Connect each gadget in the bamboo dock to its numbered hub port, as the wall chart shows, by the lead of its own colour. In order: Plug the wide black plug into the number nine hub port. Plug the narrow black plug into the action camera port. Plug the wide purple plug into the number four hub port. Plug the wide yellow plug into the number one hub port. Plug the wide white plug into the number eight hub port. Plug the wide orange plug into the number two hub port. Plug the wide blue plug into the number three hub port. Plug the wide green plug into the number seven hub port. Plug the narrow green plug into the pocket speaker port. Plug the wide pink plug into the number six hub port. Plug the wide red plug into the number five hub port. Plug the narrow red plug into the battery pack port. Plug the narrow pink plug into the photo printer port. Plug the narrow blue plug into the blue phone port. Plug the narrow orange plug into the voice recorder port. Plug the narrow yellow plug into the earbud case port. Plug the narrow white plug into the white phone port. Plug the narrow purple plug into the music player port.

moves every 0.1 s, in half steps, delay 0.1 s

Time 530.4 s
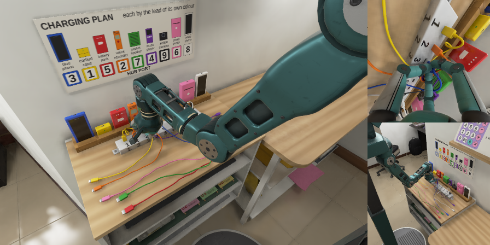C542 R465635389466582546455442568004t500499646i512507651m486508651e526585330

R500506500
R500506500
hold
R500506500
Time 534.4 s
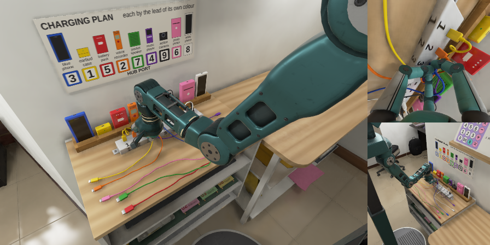C542 R466638388466581548456441568006t500504643i512507651m486508651e526586329

Ri469482476
R498520499
hold
hold
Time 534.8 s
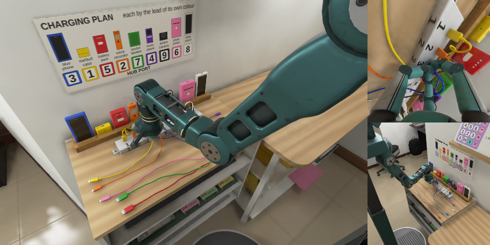C542 R466638388466581548456441568006t500504643i512507651m486508651e526586329

R498512500
R500504500
R500502502
hold
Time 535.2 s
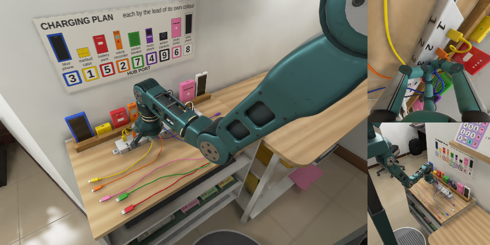C542 R466638388466581547455442568006t500504643i512507651m486508651e526586329

hold
R500510500
R500514502
R500518502
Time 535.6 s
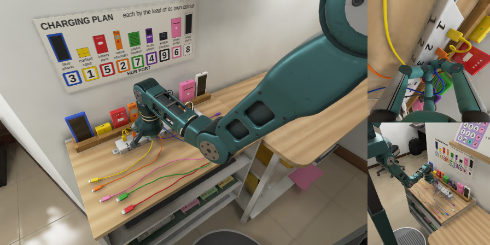C542 R466638388466581547455442568006t500504643i512507651m486508651e526585329

R500522502
hold
R502524501
hold
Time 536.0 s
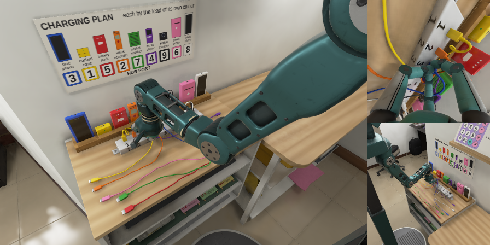C542 R466638388466581548455441567006t500504643i512507651m486508651e526585329

hold
hold
R502528501
R502530501
R502532501
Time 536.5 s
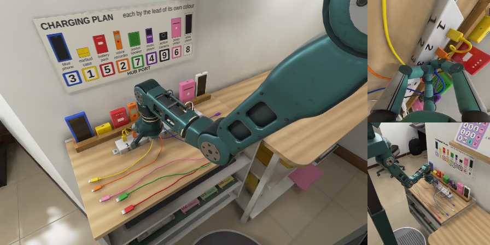C542 R466638388465580548456440567006t500504643i512507651m486508651e526586329

hold
R502534500
hold
hold
R502528500
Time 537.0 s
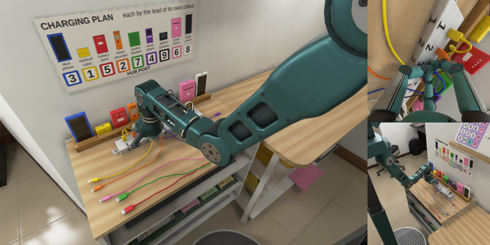C542 R466638388465580549456440567006t500504643i512507651m486508651e526586329

R500522500
R500514500m532482476
R500508500
R498504500
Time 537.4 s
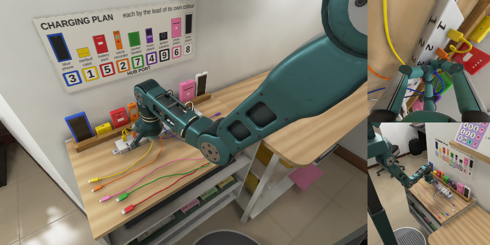C542 R466638388466581548455441567006t500504643i512507651m486508651e526586329

R498500500
hold
Rt500508495i469482475
hold
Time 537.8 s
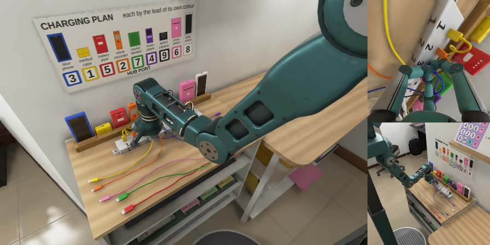C542 R466638388467582547455443568006t500504643i512507651m486508651e526586329

hold
Rt500505496i471483478m530483478
R500500500500500500500t500495502i483490489m518489489
Rt500482507i498499498m504498498
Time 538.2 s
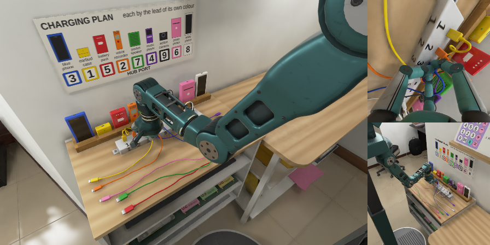C542 R466638388467582547455443568006t500504644i512507651m486508652e526585330

Rt500478509i504502501m498501501
Rt500481507i504502501
R498498500t500492503
R499494502505500503500t500493503i503502501m499501500
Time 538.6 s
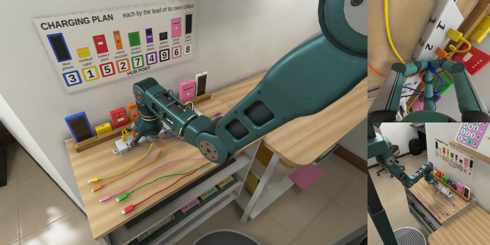C542 R466638388467582547455443568015t500487650i514508652m485509653e526585329

R499490502509500504500
R499484502512500505500t500494502
R500480502512500507500
R500482502510500506500t500500499
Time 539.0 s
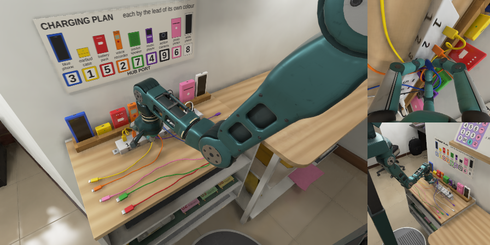C542 R465635389464578552457437564021t500480653i516509652m484509652e527587327

R500488502507500504500t500502499
R500494500i499500500
Rm501500500
hold
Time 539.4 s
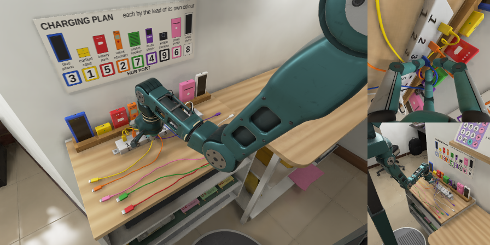C542 R465633389462574555458433561021t500481652i517510653m484509652e529588325

hold
hold
hold
R500502500t500504500i496498500m503498500
R500504500t500503499i495497498m504497498
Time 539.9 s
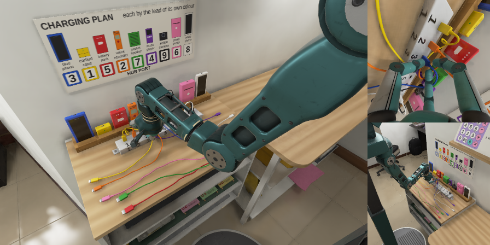C542 R465633389462574555458433561020t500482652i516509653m485509652e529588325

R500504500t500511495i485491492m515492492
R500504500t500501500i499499499m501500500
Rt500506498i492495496m507496497
Rt500499501i498499500m502499500
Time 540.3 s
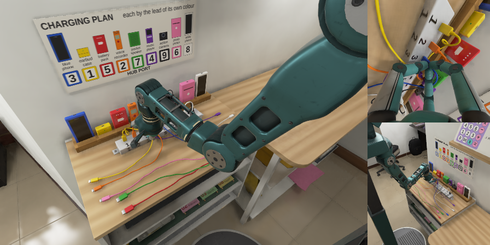C542 R465633389462574555458433561006t500488650i509505650m491505650e529588325

R500502500t500502499i496498498m504498498
Ri497498499m503498499
Rt500496503i505503503m496502503
Rt500496503m495503503
R500502500i506503503m495503503
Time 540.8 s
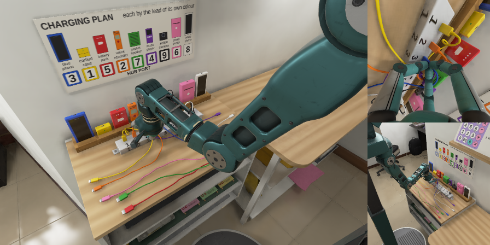C542 R465633389462574555458433561005t500489650i509505651m491505651e529588325

Ri502501501m498501501
R500504500
R500506500i499499499m501500499
R500506500
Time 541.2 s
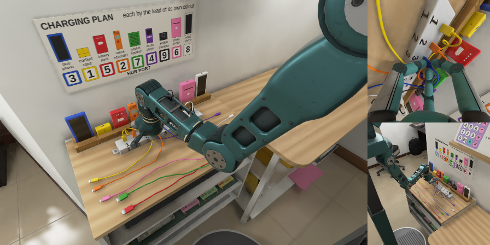C542 R465634389462574555458433561014t500486653i514508653m487508653e530588325

R500508500
R500514500
R500518500
R500522502m503498499
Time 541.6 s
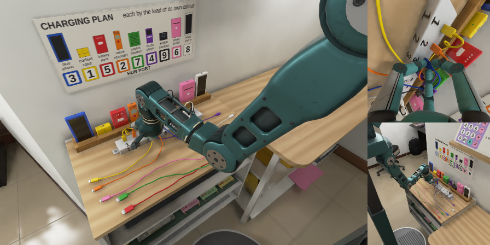C542 R465636389462574556458433561015t500486653i514508653m485508653e530588325

R499520502i497498499
Rm504498499
R500506500i496498499
R500498500t500495502m505497498
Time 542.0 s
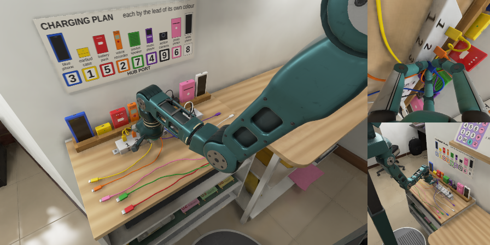C542 R465638389462574556459432561013t500489651i514508653m486508653e530588325

R500488500t500494502i495497498
R500484500
R500482500m505497498
Rt500501500m506497497
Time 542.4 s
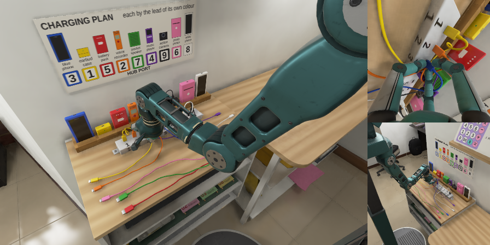C542 R465636389462574555458433561016t500484653i514508653m486508653e530588325

R500494500i494497497
hold
Ri494496497m506497497
Rm505497498
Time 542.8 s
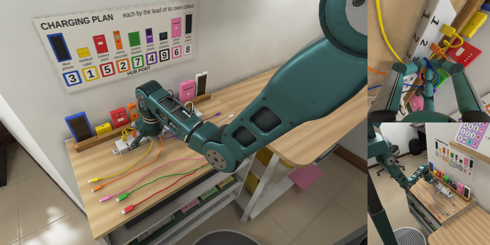C542 R465634389462574556458433561013t500485653i513507653m488507652e530588325

hold
R502502500t500499500i498499499m502499499
R502498500m501499499
R500494500m500500499
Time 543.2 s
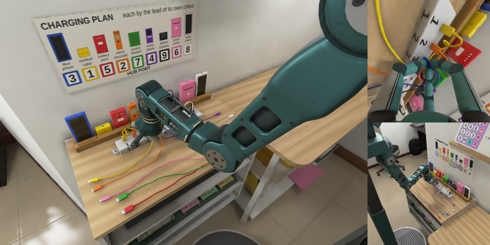C542 R465634389462574555458433561012t500485653i512507652m489506652e530588325

R500492500t500499500i499499499
Ri500500499m498501500
R500496500i502501501m497502501
Ri503502501
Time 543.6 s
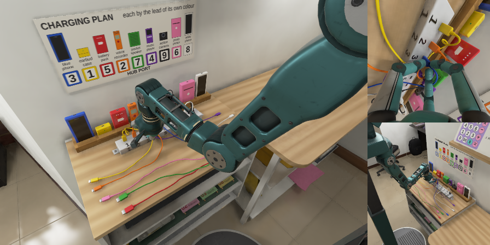C542 R465633389462574555458433561013t500484653i511507651m488507651e529588325

Rm498501501
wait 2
Rt500504500i497498501m503498501
Rt500505498i494497498m505497498
Rt500502500i499500500m501500500
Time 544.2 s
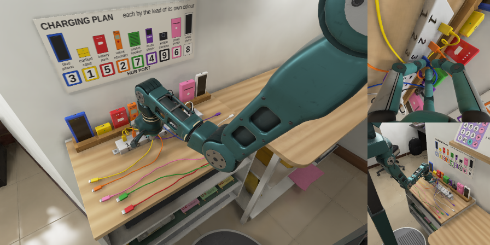C542 R465633389462574555458433561011t500487652i512507653m488507652e529588325

Rt500503499i496498498m504498498
Rt500509496i489494494m511494494
R500502500t500501500i499500500m500500501
Rt500498501i501501501
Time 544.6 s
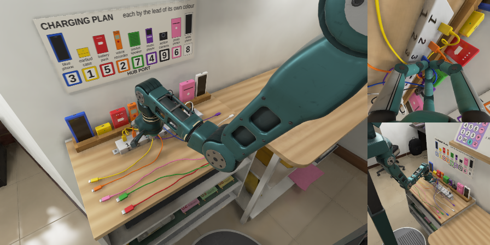C542 R465633389462574555458433561002t500492650i509505651m492505651e529588325

Rt500495503i502501502m497502502
Ri501501501
hold
R500502500
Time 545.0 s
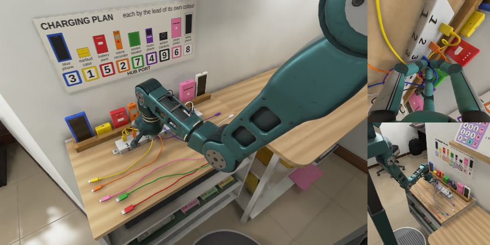C542 R465633389462574555458433561009t500487653i511506653m489506652e529588325

Rm501500500
R500500500
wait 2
R500504500
R500506500
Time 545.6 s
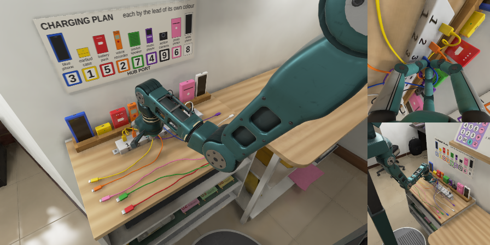C542 R465633389462574555458433561009t500487653i511506653m489506653e529588325

R500510500
R500512500
R500516500i499500500
R502520500
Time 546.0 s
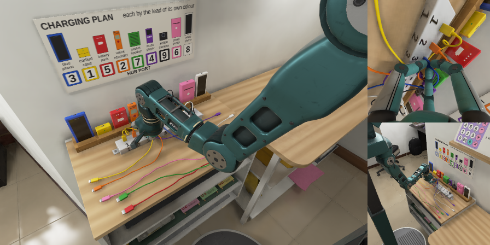C542 R465634389462574556459432561009t500487653i511507653m489506653e529588325

R502520500
R502518500t500501499i498499499
R500516500
Ri495497498m505497498
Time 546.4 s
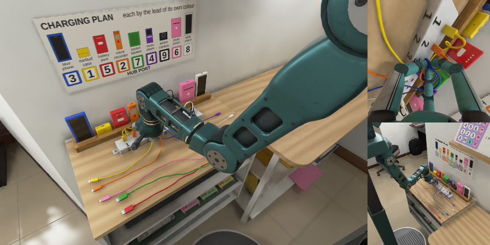C542 R466636389462574556459432561014t500487653i514508654m486508654e530588325

R500504500i495497497
Ri494497497m506496497
Rt500496500i497498497m504498497
Rt500493500i500500497m501500497
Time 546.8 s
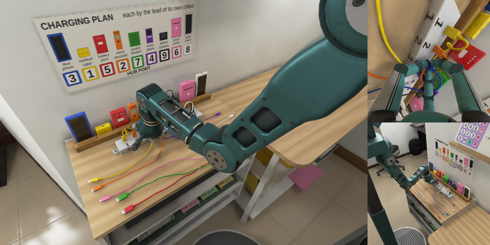C542 R465637389462574556458433561013t500488652i514508654m486508654e530588325

R500502500m500500497
Ri500500498
Rt500495502i500500499m500500498
Rt500494502i501500499m500500499
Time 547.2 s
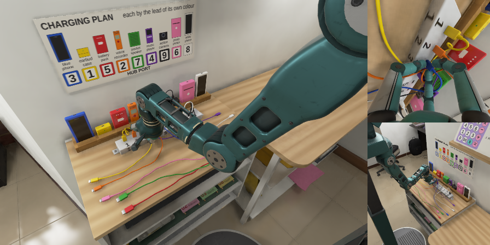C542 R465637389462574555458433561016t500485651i515508651m485509651e530588325

Rt500494503i501500500
R500500500t500493503m499500500
Ri501501501m499500501
R500500500t500492503
Rt500491503i502501501m499501501
Ri502501501m499501501
Rt500491503
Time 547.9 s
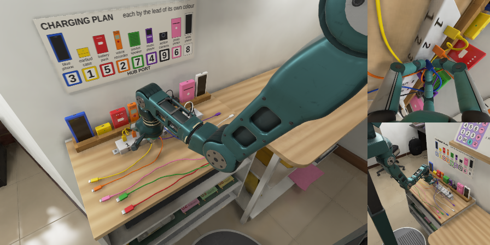C542 R465637389462574556458433561019t500483652i516509652m485509652e530588325

Ri502501501m498501501
Rt500491503m498501501
R501500498t500490503i502501501
R507488488500500500500t500490504i502501502
R515474478502500501500m498501501
R524456465m499500500
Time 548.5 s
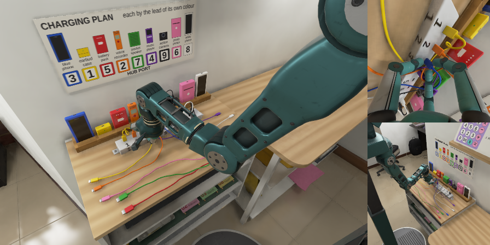C542 R466635388462574556458433561026t500476654i517510653m483510652e530588324

R528444458501502506500t500504498i499500499
R528448456493510514500t500507498m501500500
R525458459484520525500t500507497
R517472461473528530500
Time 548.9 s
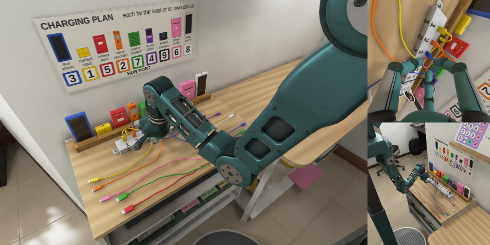C542 R472624378459572556467431565024t500478654i517510653m483510653e537591318

R509486461464532530500t500502499
R504492458459534527500
R503496454456532524500
R502498452453530518500
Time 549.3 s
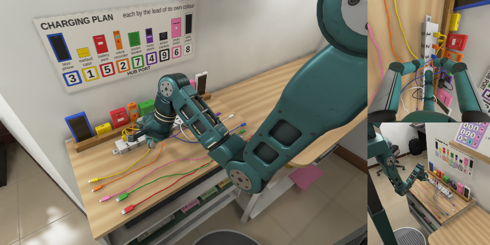C542 R474621369456577546499448586021t500481652i517510652m484510653e542592315

R502502450450528515500
R499506449448524513500
R498508451447524509500
R496510452446522508500
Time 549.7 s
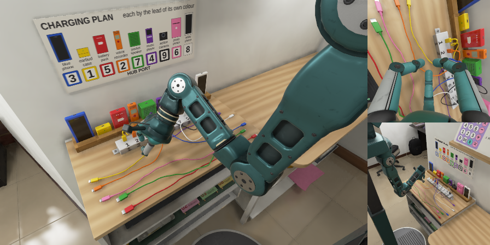C542 R474622357455586524522485596021t500481652i517510652m484510653e545593314

R496512452446520506500
R494514454445520504500
R492518454445520504500
R492522459446520506500
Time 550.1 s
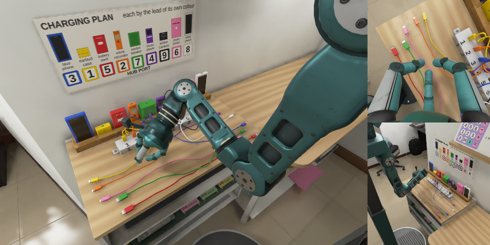C542 R472625344453588491539530587021t500481652i517510652m484510653e546593314

R488524462446522506500
R487526464447522503500
R486530469449522503500
R486530477458520505500
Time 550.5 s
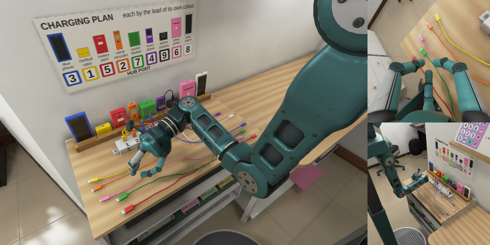C542 R470630337447579468549559565021t500481652i517510652m484510653e547593313

R487528483466516505500
R491522488474512503500
R492516494482508501500
R497508497492504500500
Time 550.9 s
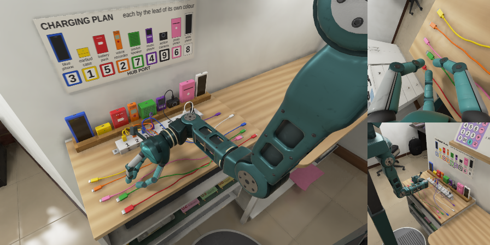C542 R467635333442568456553573543021t500481652i517510652m484510653e547593313

R500502498498502500500
hold
hold
hold
hold
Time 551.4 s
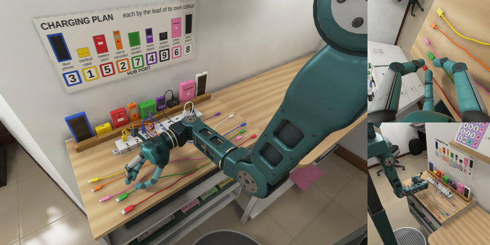C542 R467636332441567455554574540021t500481652i517510652m484510653e547593313

hold
R492504494503500497500
R484508487505500495500
R480512485506500492500
R480512485508500490500
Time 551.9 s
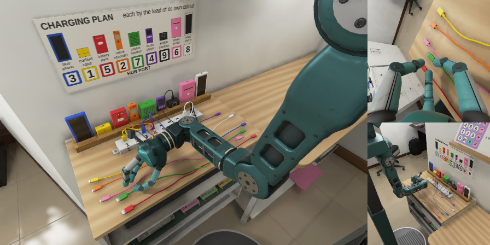C542 R465637331443570457556572542021t500481652i517510652m484510653e547593313

R480514485510498489500
R480514485510498489500
R482514488508500490500
R487514491504502493500
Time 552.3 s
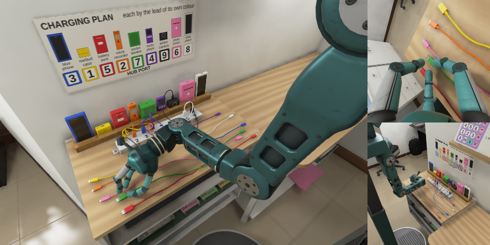C542 R460640327449577461561564547021t500481652i517510652m484510653e546593312

R492514494503500497500
R497514495
R500510494499500502500
R502504493
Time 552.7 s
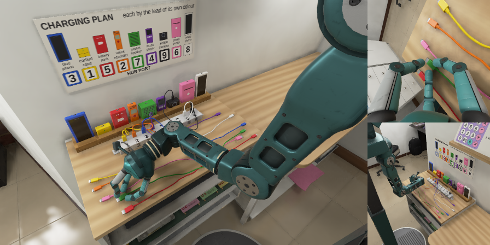C542 R459643326451579463562561548021t500481652i517510652m484510653e545593312

R507504494497500503500
R507506494497500505500
R505506495
R501504498
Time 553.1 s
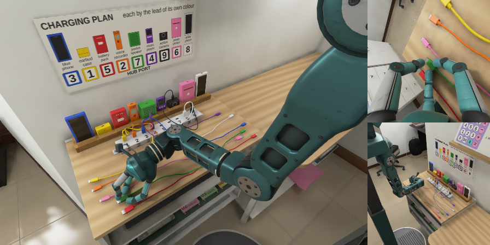C542 R460644325449577461561564547021t500481652i517510652m484509653e546593312

hold
hold
hold
R498502500t500504500i497498500m503498500
R496504499t500502499i497498499m503498499
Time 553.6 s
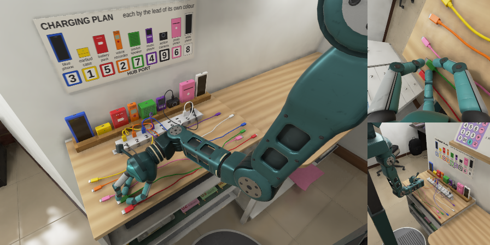C542 R460645325449577461561564547021t500481652i516509652m484509652e546593312

Rt500505498i493496497m507496497
R496502499t500505497i493496496m508496496
R496502499t500504498
hold
